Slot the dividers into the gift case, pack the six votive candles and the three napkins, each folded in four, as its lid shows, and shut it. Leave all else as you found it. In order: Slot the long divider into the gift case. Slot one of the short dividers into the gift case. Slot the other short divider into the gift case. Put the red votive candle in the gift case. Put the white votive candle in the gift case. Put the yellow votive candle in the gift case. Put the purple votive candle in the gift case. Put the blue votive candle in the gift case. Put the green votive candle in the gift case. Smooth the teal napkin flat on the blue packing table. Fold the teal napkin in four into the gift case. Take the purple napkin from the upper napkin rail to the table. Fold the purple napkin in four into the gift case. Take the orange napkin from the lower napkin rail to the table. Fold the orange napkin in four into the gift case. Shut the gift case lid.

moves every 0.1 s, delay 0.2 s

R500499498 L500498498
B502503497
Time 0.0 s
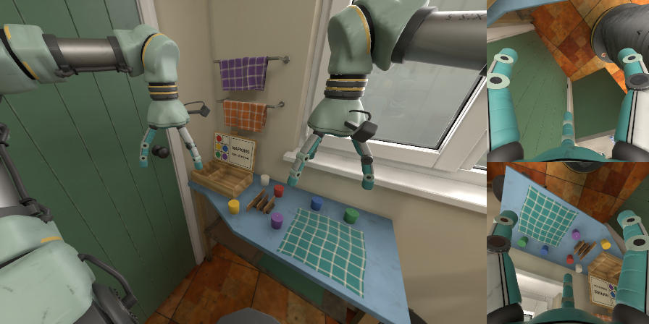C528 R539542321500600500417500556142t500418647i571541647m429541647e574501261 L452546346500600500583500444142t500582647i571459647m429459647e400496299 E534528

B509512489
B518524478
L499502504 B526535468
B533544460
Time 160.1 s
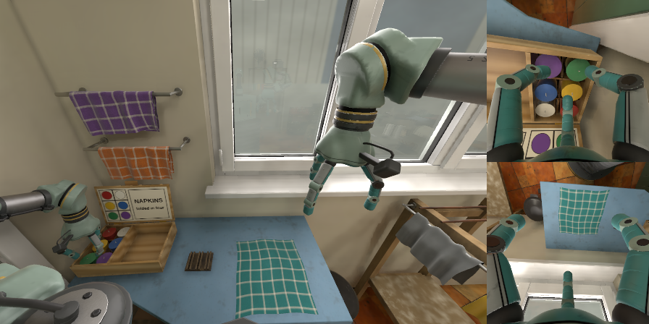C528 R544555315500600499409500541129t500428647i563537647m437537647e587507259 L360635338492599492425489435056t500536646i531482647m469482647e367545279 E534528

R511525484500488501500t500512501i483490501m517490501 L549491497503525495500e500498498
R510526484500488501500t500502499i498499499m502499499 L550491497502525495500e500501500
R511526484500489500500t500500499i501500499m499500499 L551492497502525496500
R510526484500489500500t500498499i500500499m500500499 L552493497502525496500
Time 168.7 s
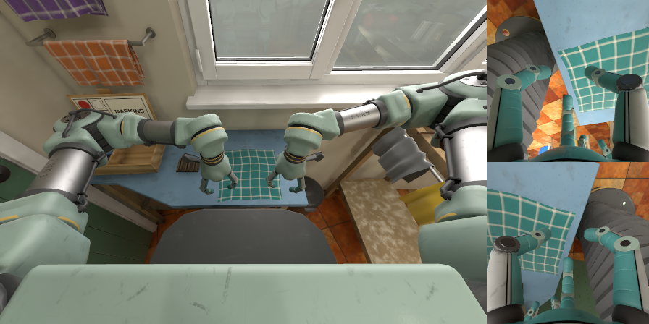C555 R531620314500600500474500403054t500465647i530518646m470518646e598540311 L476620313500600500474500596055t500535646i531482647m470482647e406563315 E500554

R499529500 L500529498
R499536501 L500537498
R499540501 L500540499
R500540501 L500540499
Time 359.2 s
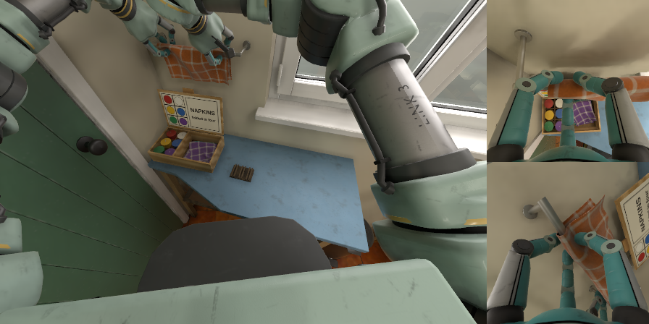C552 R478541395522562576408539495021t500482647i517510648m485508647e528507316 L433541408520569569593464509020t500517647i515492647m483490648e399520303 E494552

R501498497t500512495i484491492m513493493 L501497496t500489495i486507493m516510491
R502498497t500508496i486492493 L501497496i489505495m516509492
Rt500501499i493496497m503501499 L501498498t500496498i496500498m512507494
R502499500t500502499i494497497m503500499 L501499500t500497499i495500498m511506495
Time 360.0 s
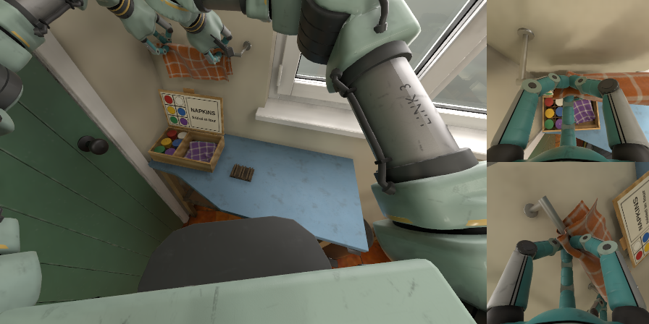C552 R478540394522562576408539494003t500491644i510506645m493502643e528506317 L433540407520569569593464509002t500508644i505498642m489494645e399520303 E494552

R502497498t500503499i493496496m505499498 L501498499
L501498498i494503497m512507494
R502497498t500501500i495497498m503500499 L501498498
R501497497t500500501i497498499m501501500 Li494503497
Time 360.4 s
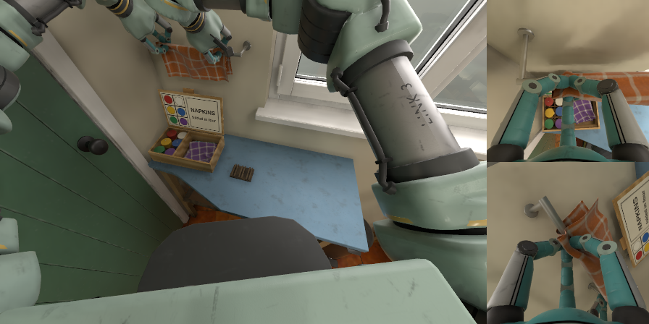C552 R478540393522562576408539495003t500491644i510506645m493503643e528506316 L433540407520570569593464509001t500508644i505498642m490494645e399519302 E494552

R501497497 L501497498t500495497i493503496
R501497496m502500500 L501497497
R501496495i496497499 L501496496t500495498i494502497
R500496495t500501499 L501496495t500498500i497500500m507504497
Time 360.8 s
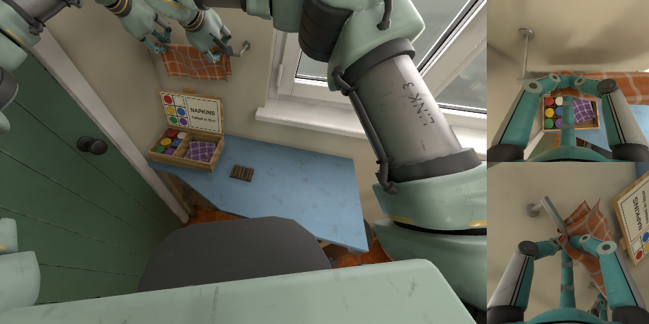C552 R478540393522562576408539495003t500491645i509506645m492503644e528505316 L432539406520569569593464509001t500508644i505499643m490495645e398519302 E494552

Rt500502499i496497498m503500499 Lt500500501i500498501m504502498
Li499499500m505502498
Lt500498499m505503497
hold
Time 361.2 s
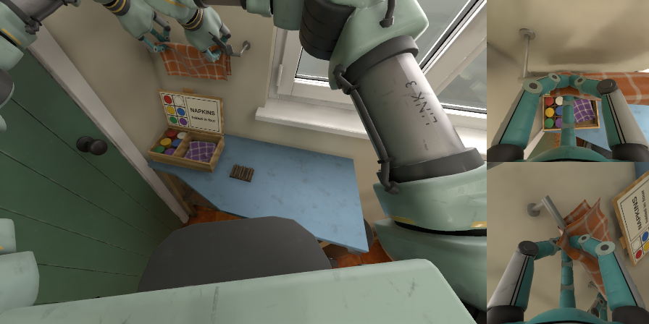C552 R477539392522562576408539495002t500491645i509505646m493503644e528504315 L432539405520569569593464509002t500509645i506498644m490494646e397519301 E494552

hold
hold
hold
hold
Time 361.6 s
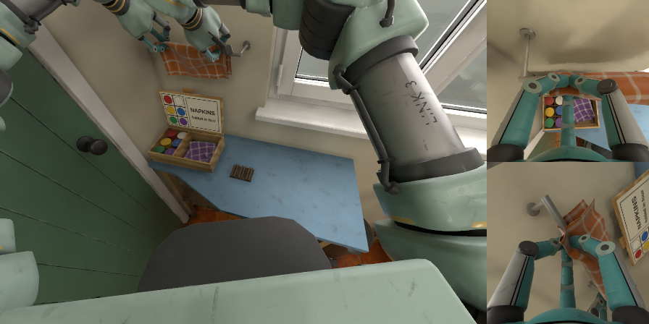C552 R477539392522562576408539495002t500491645i509505645m493503644e528504315 L432538405520569569593464509002t500509645i506498644m490494646e397519301 E494552

hold
hold
hold
hold
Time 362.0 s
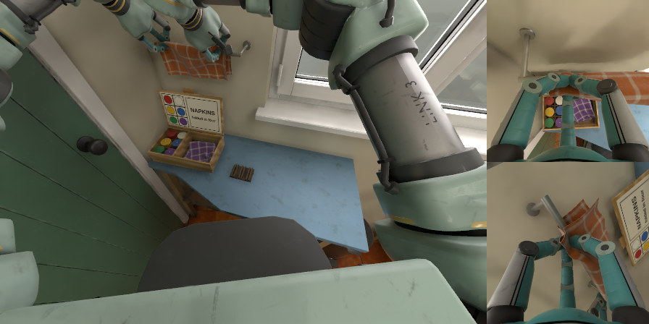C552 R477539392522562576408539495002t500491645i509505645m493503644e528504315 L432538405521569569593464509002t500509645i506498644m490494646e397519301 E494552

hold
hold
hold
hold
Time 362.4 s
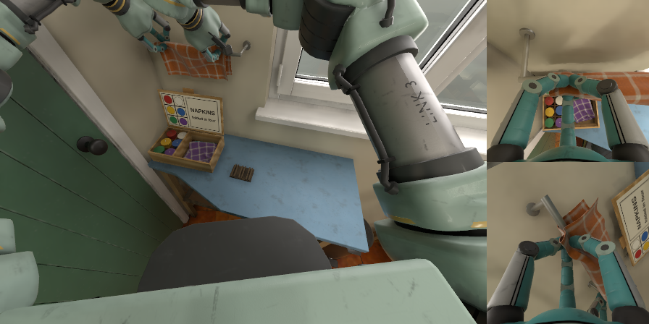C552 R477539392522562576408539495002t500491645i509505645m493503644e528504315 L432538405521569569593464509002t500509645i506498644m490494646e397519301 E494552

hold
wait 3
R502498496 L501498496
R501497493t500504499i494496497m505499498 L500497493t500496498i495502498m507504496
R500496488499500501500t500504498i493496496m506498497 L498496487501500500500m508505496
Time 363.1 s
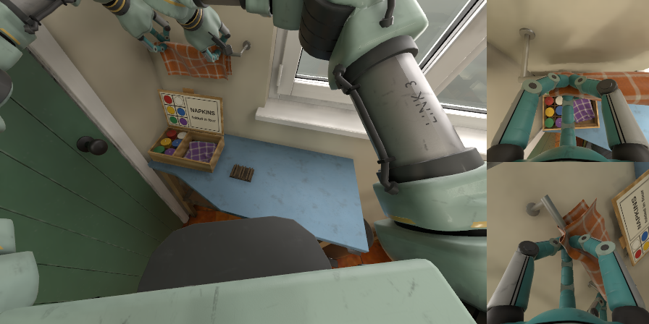C552 R477539392522562576408539495002t500491645i509505645m493503644e528504315 L432538405521569569593464509002t500509645i506498644m490494646e397519301 E494552

R498495483498500501500t500504498 L497495482
R497494477497500501500t500504498i492496496 L495495476502500500500i495501498
R496493473496500501500 L495494471t500496498
R497492469495500501500 L496494467
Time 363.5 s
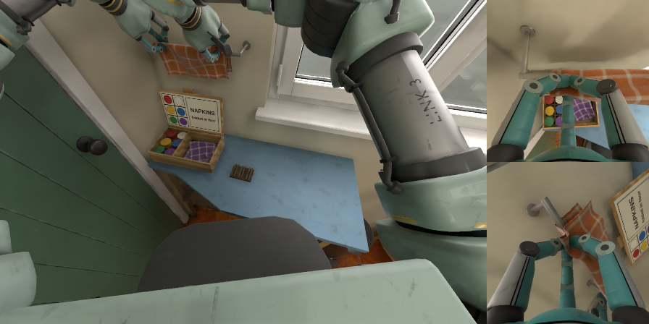C552 R477538389522562575408539494002t500492645i509505645m493503644e529503314 L431538403521569569593464509001t500509645i506499644m490495646e394518299 E494552

R498493467495499502500 L498494464500499500500
R501493464495499502500 L500494461499498500500
R504493462495498502500 L502493458498498500500
R506493460495498501500 L505493456496498501500
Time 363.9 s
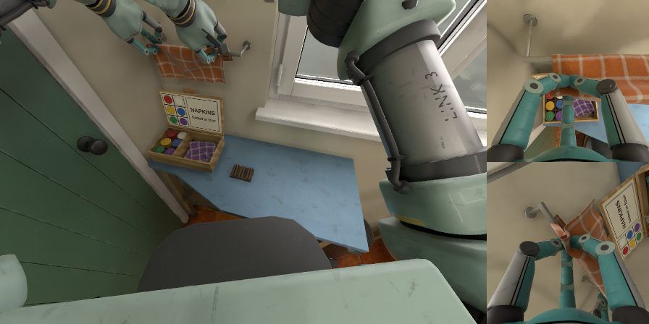C552 R475537381521566572408538492001t500492645i509505646m493502644e530499313 L430537394520568570593464508001t500508645i506499644m490495646e387518293 E494552

R508493459495497501500 L507494454495497501500
R511498460494496501500 L510498454494496501500t500495498i494501497m510505495
R516502463493495501500 L513503454493495501500t500496498i495501497m509505495
R522511469491493501500 L520511456491493501500t500495498i494502497
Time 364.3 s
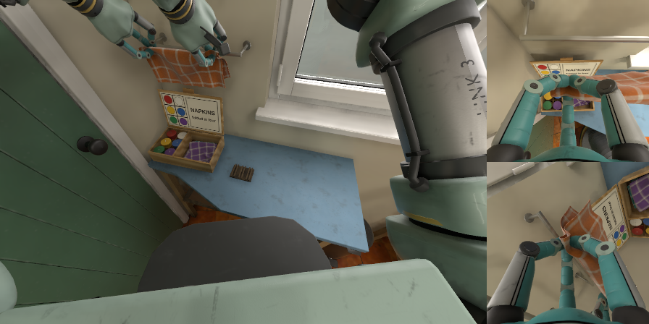C552 R476535369518570569407536488001t500492645i509505646m493502644e534494311 L430535381518570569593464512001t500508645i506499644m490495646e381516286 E494552

R528518474489491501500 L526518457489491501500m510506495
R533526478488489501500 L532525459488489501500t500496498i494501497m509505495
R537532481487487501500 L536531460487487501500
R539534483486486501500 L538534461486486501500
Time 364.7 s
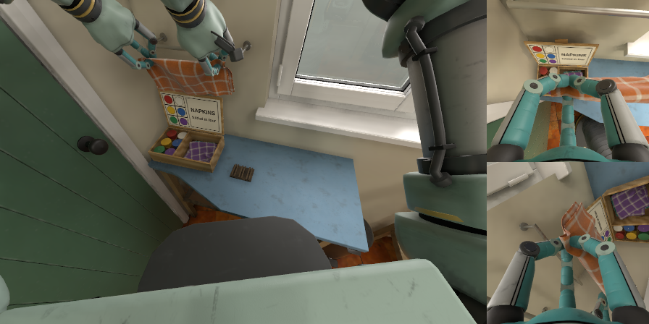C552 R483539358512576564408533477001t500492645i509505646m493502644e548494313 L436539366512577563592467523001t500508645i506499644m491494646e380511283 E494552

R539536484486486500500 L539535461486486501500
R539535484486486500500 L539535460486486501500t500495498i493502497m510506495
R539536484486486500500 L538536460486486501500
R539536484486485500500 L539536461487485500500t500496498i494501497m509505495
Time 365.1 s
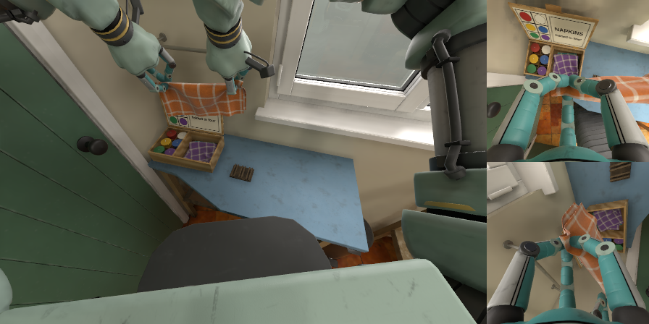C552 R492548353503584554412528462001t500492645i509505646m493502644e560500315 L445548355504584554588471538001t500508645i506499644m491494646e384509287 E494552

R538535486487485500500 L540535462487485499500t500494497i492502496m510506494
R536534488488484499500 L542534463488484498500t500495498i493502497m509506495
R535533490490483498500 L543533463489483498500
R533532491491482497500 L545532463491482497500
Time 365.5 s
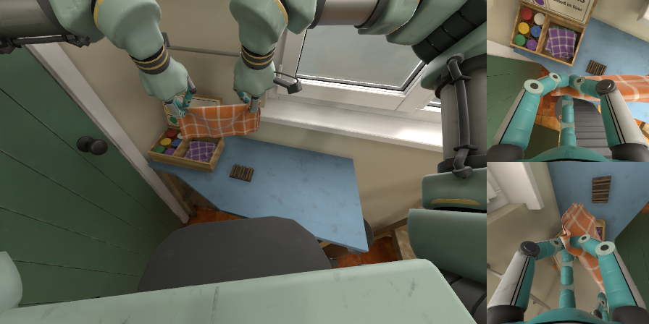C552 R503560348496591542419522445001t500492645i509505646m493502644e576509317 L457560343496591542581478555001t500508645i506499644m491494646e393508294 E494552

R532532492492481496500 L545531464492481496500
R531531493492480496500 L546531465492480496500m510506494
R530531493492480495500 L546531465492480496500t500494497i492503496m511507494
R530531494492480496500 L546531465492480496500t500495497i493502496m510506494
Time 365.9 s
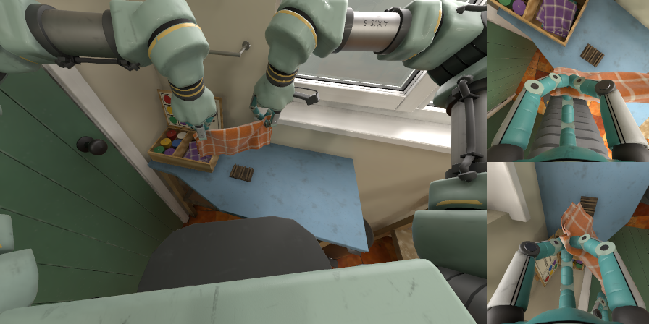C552 R515572345491595530434517427001t500492645i509505646m493502644e590519315 L472572330492595530566483573001t500508646i506499645m491494647e409513305 E494552

R529530494493481496500 L543530467493481496500
R521521495495486497500 L531521475495486496500
L518512485
hold
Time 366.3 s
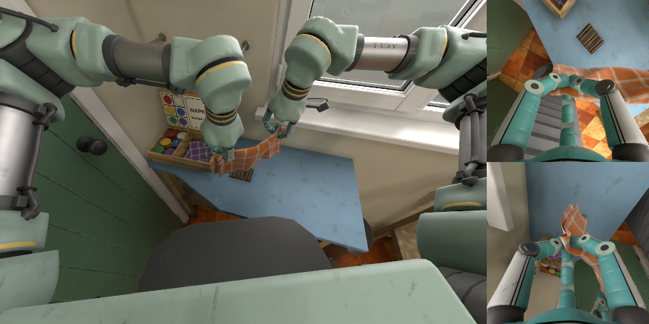C552 R524582343490598520452513413001t500492645i509505646m493502644e598525312 L486582320491598520549487586001t500508645i506499645m491494647e423520312 E494552

L500500497499499499500
hold
hold
R500499499
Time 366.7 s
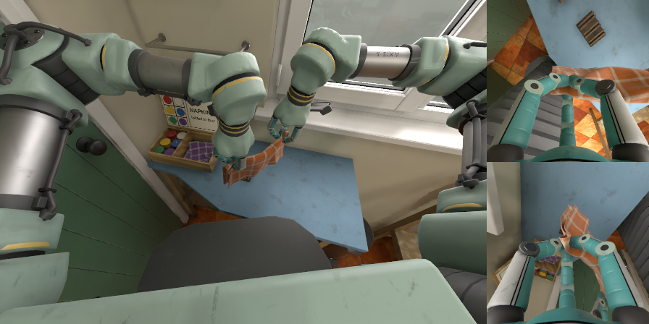C552 R526584343491598518456512411001t500492645i509505646m493502644e598526312 L489584318491598518544488589001t500508645i506499645m491494647e424522313 E494552

hold
R499499499 L499499499
R498499499 L498500499
hold
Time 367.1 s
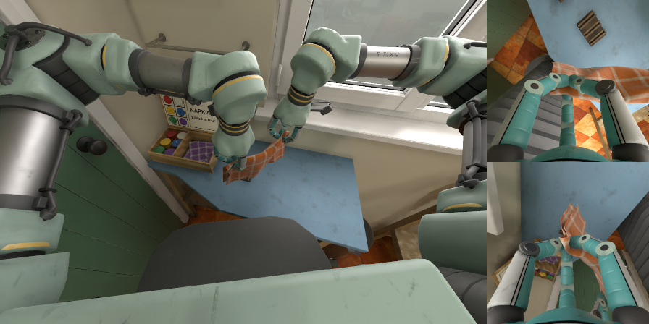C552 R526584343491598518456512411001t500492645i509505646m493502644e599526312 L489584318491598517544488589001t500508645i506499645m491494647e424522313 E494552

hold
hold
hold
R508508497498494499500 L513508489498494499500
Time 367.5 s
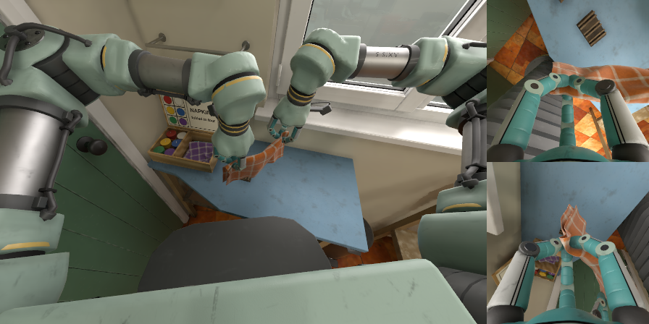C552 R526584343491598518456512411001t500492645i509505646m493502644e598526312 L489584318492598517544488589001t500508645i506499645m491494647e424522313 E494552

R517518496495488497500 L526518479496488498500
R525526495494483496500 L539526470494483497500
R528529494493481496500 L544529468493481496500
R528529494494481496500 L545528469494481496500
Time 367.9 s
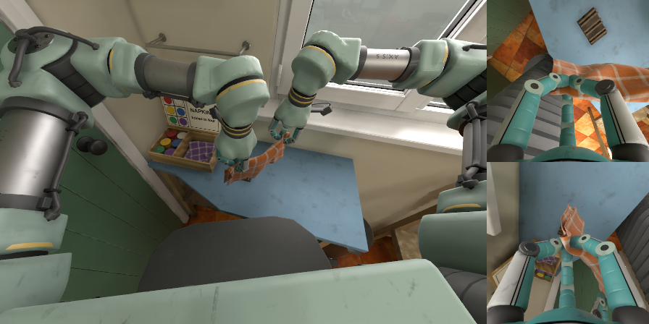C552 R528586343491598516460511409001t500492645i509506646m493502644e600527311 L492586316492598515540489591001t500508645i506499645m491494647e428524314 E494552

R525527494495482496500 L543527472495482496500
R522525494496482496500 L542525475496483496500
R519523494497483497500 L541523477497483496500
R518521495498483497500 L541522480498483496500
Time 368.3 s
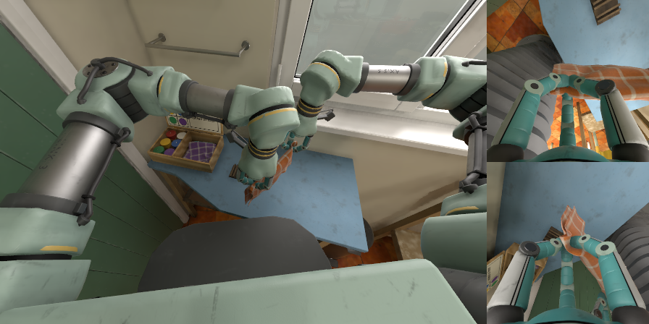C552 R536595341493599507479505402001t500492645i509506646m493502644e604531309 L505595306493599507521494598001t500508645i506499645m491494647e441535317 E494552

R518521495498484497500 L541521481498483497500
R518521495499484497500 L541521482499484497500
R517521495499484497500 L540521482499484497500
R516520495499484497500 L538521483499485497500
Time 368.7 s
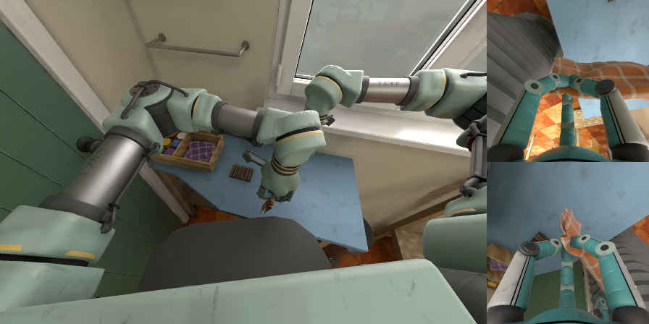C552 R542603340495600503498503400001t500492645i509506646m493502644e608534307 L518603300496600503502497600001t500508645i506499645m491494646e454544317 E494552

R514520495499485497500 L535521484499485497500
R510521496499488497500 L528522487499488497500
R506523498499491498500 L519523490499490497500
R500523499499494499500 L508523494
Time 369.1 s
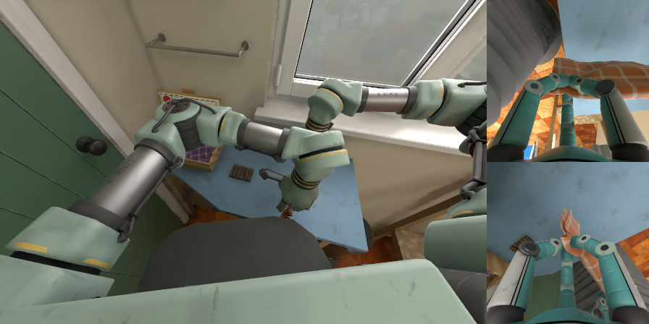C552 R548610338498600501515501401001t500492645i509506646m493502644e609536305 L530610295498600501486499599001t500508645i506499645m491494646e465552315 E494552

R493523501 L499523498500496499500e498524497
R487522502 L490522501e491522499
R484522503 L485522502e484520501
R481521504 L480521504
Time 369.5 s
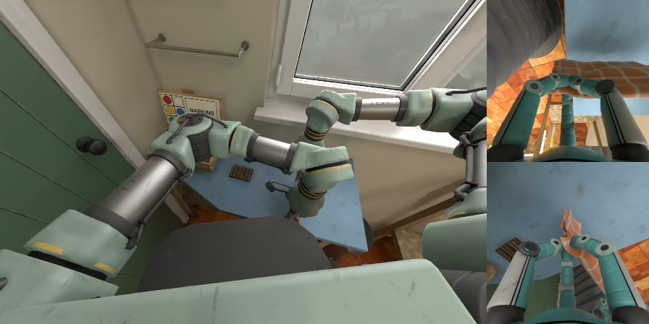C552 R548618338499600500523500403001t500492645i509506646m493502644e608541307 L535618293500600500477500597001t500508645i506499645m491494646e468561313 E494552

R479521505 L478521505
R477521505 L478522505
R477522506 L477523505
R478524505 L478524504
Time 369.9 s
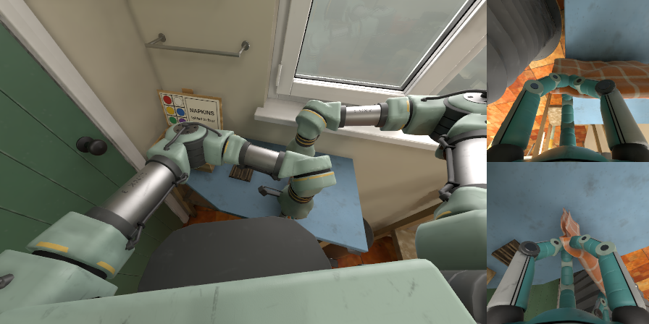C552 R543625340499600499523500403001t500492645i509506646m493502644e603545312 L529625295500600500476500597001t500508645i506499645m491494646e462566314 E494552

R478525505501500500500 L478525504
R479525505 L478525504
R479525505 L478525504
R480524505 L479524504
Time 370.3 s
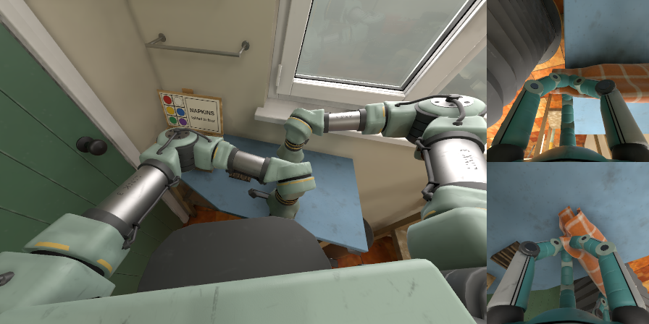C552 R537632342499600499523500403001t500492645i509506646m493502644e598549315 L524632296500600500476500597001t500508645i506499645m491494646e456570314 E494552

R480522505 L480523503
R483519504 L483520503
R486515503 L486516502
R490511502 L490512501
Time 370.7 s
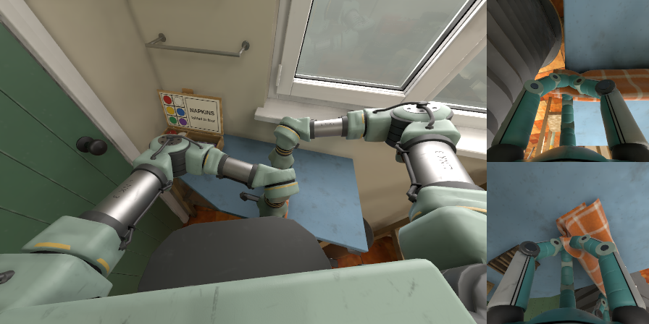C552 R530641344499600500523500403001t500492645i509506646m493502644e590556319 L517641298500600500476500597001t500508645i506499645m491494646e449575313 E494552

R493507501 L492507501
R496504500 L495504500
hold
hold
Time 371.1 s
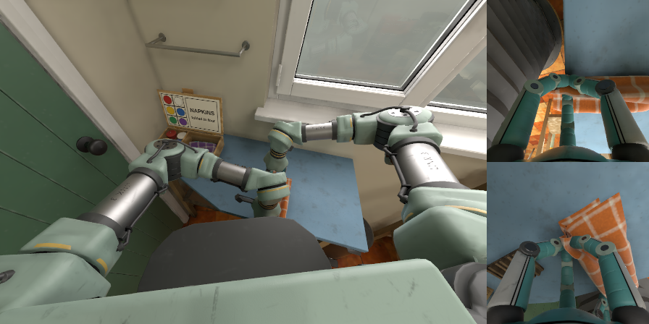C552 R527645345499600500523500403001t500492645i509506646m493502644e588558320 L514645299500600500476500597001t500508645i506499645m491494646e446577312 E494552

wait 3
Ri493495496 Lt500495498i493502497m509506495
Rt500503499i494496496m505499498 Lt500497499i496500498m507505496
R499498500t500502499i494496497m504499499 Lt500502501i502497501m501501499
R498498500t500500499i497497498m502501500 L499498499t500505501i505495502m498499500
Rt500497501i500499500m498503501e496498502 Lt500505501i505495502
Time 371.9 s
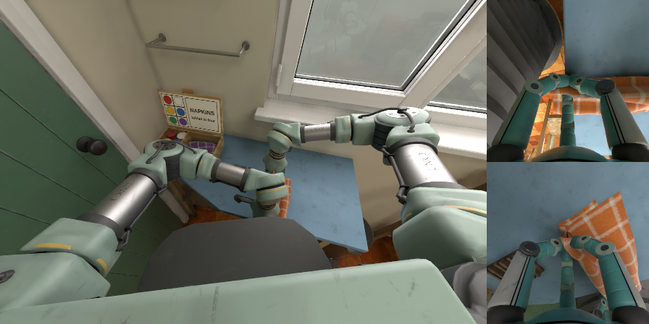C552 R527645345499600500523500403001t500492645i509506646m493502644e587559320 L514645299500600500476500597001t500508646i506499645m491494647e446578312 E494552

Rt500495502i502501501m495504502 Lm497499500
Rt500493502i505503501m493506502 Lt500504500i504497500m496498500
Ri505503501 L498499499
Ri503502500m497502500 Li502499500
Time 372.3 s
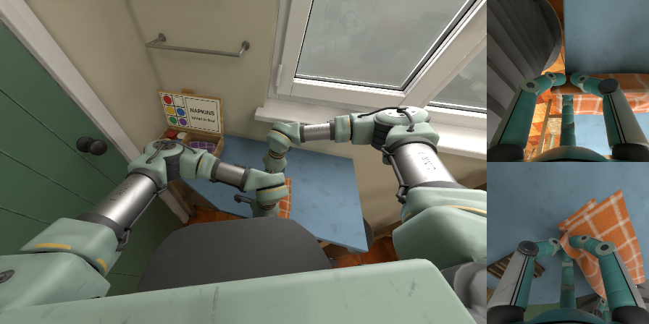C552 R527645345499600500523500403007t500488646i510506646m490505646e587558320 L513645299500600500476500597011t500514647i511493647m489493646e446577312 E494552

R499498499m499500500
Rt500497500i502501500m497501500 Lt500503500i503499500m498499500
R498498499 L499498499
Ri502501500 Lt500502500i502499500m498499500
L498498500
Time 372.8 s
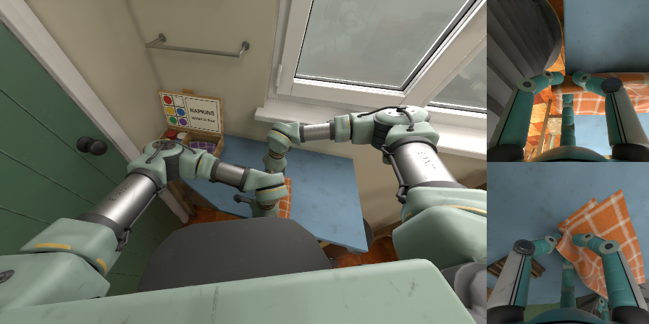C552 R527645345499600500523500403018t500482647i515509647m485508646e587558320 L513645299500600500476500597018t500518647i515492646m485492646e445578312 E494552

Rt500497500i503502500m497502500 Lt500503500i503498500m497498500
hold
R499498499m498501500 Lt500502500
hold
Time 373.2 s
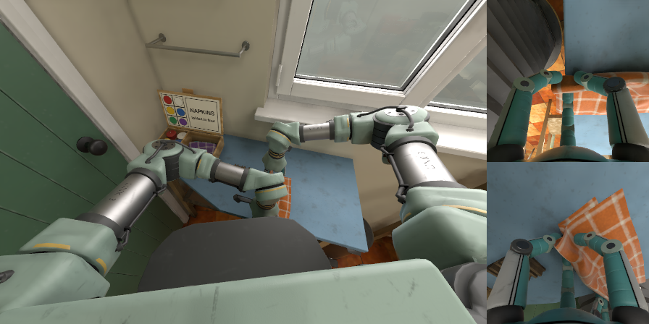C552 R527645345499600500523500403024t500480647i517510647m483510646e587558320 L513645299500600500476500597024t500520647i517490646m483490646e445577312 E494552

Rt500497500i503501500m498501500 Lt500503500i502498500m497498500
R498498499
Ri502501500m498501500 L498498499t500502500m498499500
hold
Rt500498500i502502500m497502500 Lt500502500i503499500m498499500
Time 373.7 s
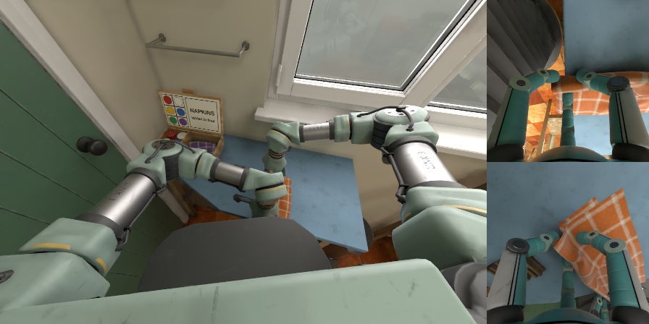C552 R526645345499600500523500403031t500476647i520511647m480511646e586558320 L513645299500600500476500597031t500524647i520488646m480488646e445577312 E494552

R499498499
R498497499t500497500i503502500m497502500 L498497499t500503500i503498500m497498500
R498494499 L498494499i502499500
R497490500t500497500i503501500m498501500 L497490500t500503500i503498500m497498500
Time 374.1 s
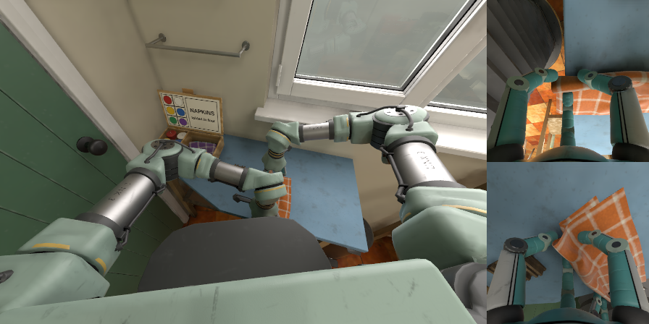C552 R526645345499600500523500403035t500474647i522513647m478513646e586558320 L513645299500600500476500597035t500525647i522487646m478487646e445577312 E494552

R496485500i502501500m498501500 L496486500i502499500m498499500
R495481500t500497500i503501500m497502500 L495481500t500503500i503499500m497499500
R495478500i502501500 L495478500i502499500m498499500
R496477499t500497500i503502500m497502500 L494477500t500503500i503498500m497498500
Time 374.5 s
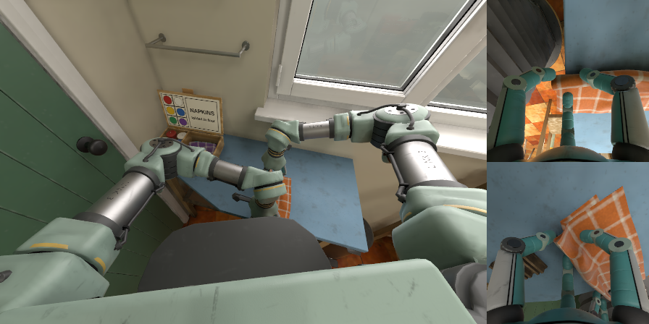C552 R526643345499600500523500403041t500471647i525514647m475514647e586557320 L512643299500600500476500597041t500529647i525485646m475485646e444576313 E494552

R499478495500500501500 L493478501500502498500i502499500m498499500
R505479490500500503500t500497500i503502500m498501500 L491480502500505497500t500503500i502499500m498499500
R514483480501501506500 L487484503501509494500
R523486471502501509500t500497500i502501500m498501500 L483487504502514492500t500503500i502498500m497498500
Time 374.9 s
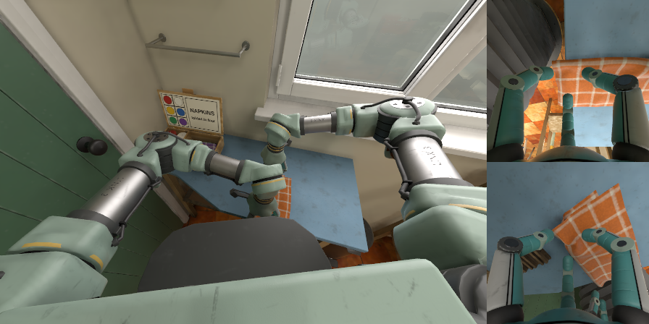C552 R525636345499600500523501403049t500468647i528516647m472516647e587552320 L510636300501600500477500597048t500532647i528484647m472484647e441571315 E494552

R531489462503502511500m498501500 L480490505503517489500
R535490457503502513500t500497500i502501500m497502500 L478491505503519488500t500503500i503498500m497498500
R537491455503503514500m498501500 L477492506503520487500
R538492454503503514500t500497500i503502500m497501500 L476493506502521487500t500503500i503499500m498499500
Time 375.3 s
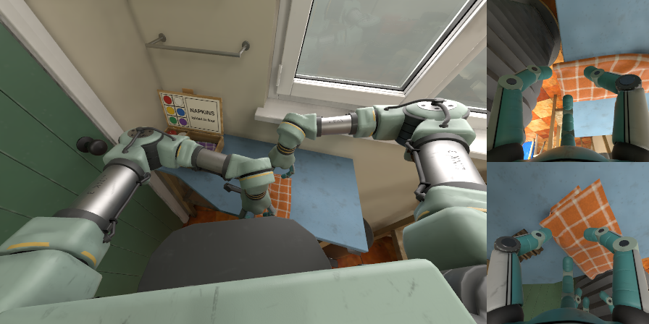C552 R531632337490599503522505403054t500465647i530517647m470517647e603552311 L506632301509600502491499600054t500535647i530482647m469482647e430569314 E494552

R538492454504502514500m498501500 L476494507502521487500
R538492454504502514500m498501500 L477494507503521487500t500502500i502499500m498499500
R536493456503502513500 L478493507503520487500
R534493459503502512500 L479494506503518488500
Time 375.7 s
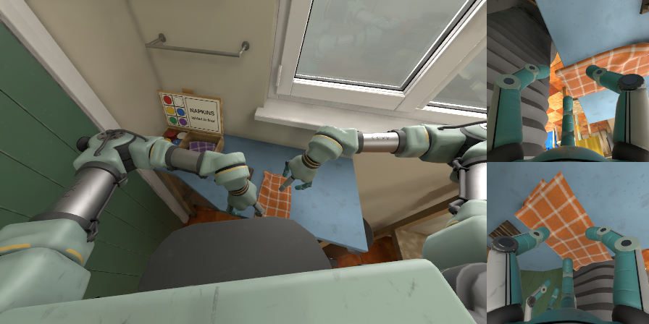C552 R541630325477597506518511402060t500462647i533519647m467519647e618554297 L500630303522598501510497599059t500538647i533481647m468481647e418569312 E494552

R527494467502502510500 L483495505502515490500
R519495476502501507500 L487496503501511493500
R510497485 L492497502
R504498493500500502500 L496498501500503498500
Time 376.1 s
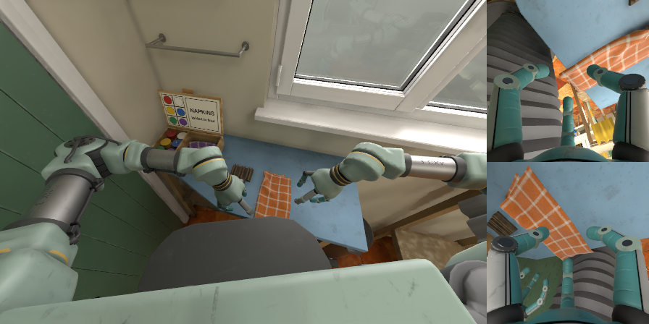C552 R553628312463592511514517402061t500461647i533519647m466519647e634553272 L493629306535594497531491595062t500539647i534481647m466481647e402570306 E494552

L498499500
hold
hold
hold
